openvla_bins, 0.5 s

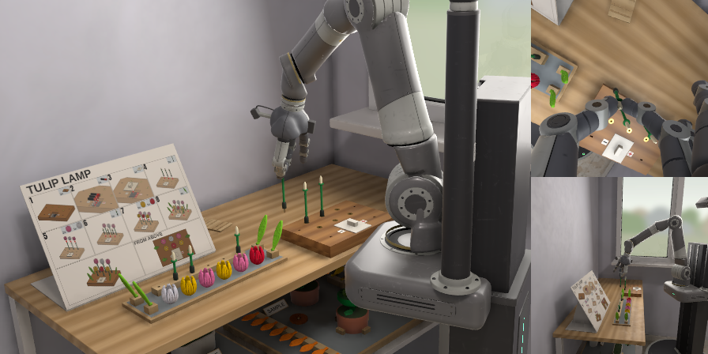R 45 -22 1926, -12 87 49, 32 -43 85, 2, tips 0 -14 175, 30 100 175, 0 11 177, -30 95 176. Base. Camera 1608, -6 -94 -33

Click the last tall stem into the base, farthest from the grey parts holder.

207 103 176 129 128 128 0 128 128 128 128 128 128 128 128 128 128 128 128 128 128 128
